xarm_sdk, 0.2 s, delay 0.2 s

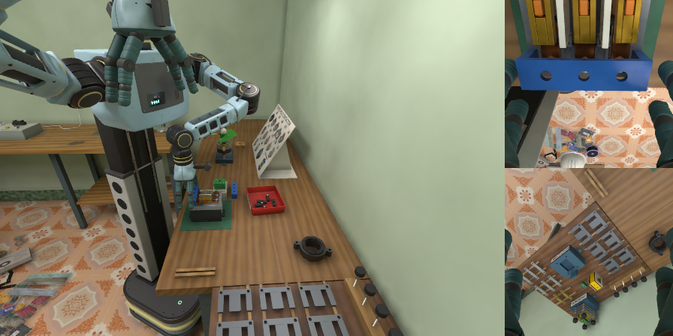R 400 -299 507, 0 0 -100, 18 98 0, 112, tips 19 -66 131, 19 66 131, -19 66 132, -19 -66 131. L 238 -76 94, 1 1 -100, 49 -87 -1, 104, tips 18 60 131, 19 -60 131, -19 -60 131, -19 60 131. Base. Camera 721 -604 582, -36 80 -48, 91 42 3
right.set_servo_cartesian([400.3, -299.3, 506.6, 179.9, 0.0, 169.5])
right.set_gripper_position(850)
right.move_thumb(18.7, -65.8, 131.1)
right.move_index(18.6, 66.0, 131.3)
right.move_middle(-18.6, 66.0, 131.6)
right.move_ring(-18.6, -66.1, 131.5)
left.set_servo_cartesian([238.3, -75.8, 93.8, -179.7, -1.1, 29.2])
left.set_gripper_position(793)
left.move_thumb(18.4, 60.1, 131.2)
left.move_index(18.6, -60.3, 130.9)
left.move_middle(-18.6, -60.4, 131.3)
left.move_ring(-18.6, 60.2, 131.3)
base.move(0.0, 0.0, 0.0)

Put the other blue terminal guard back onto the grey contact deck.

right.set_servo_cartesian([400.2, -299.2, 506.6, 180.0, 0.1, 169.5])
right.move_thumb(18.7, -65.8, 131.6)
right.move_ring(-18.6, -65.5, 131.3)
left.set_servo_cartesian([240.4, -69.1, 127.8, -179.7, -1.1, 26.8])
left.set_gripper_position(792)
left.move_thumb(18.3, 60.2, 131.2)
left.move_index(18.6, -60.0, 130.8)
left.move_middle(-18.6, -59.8, 131.5)
left.move_ring(-18.6, 60.9, 130.8)
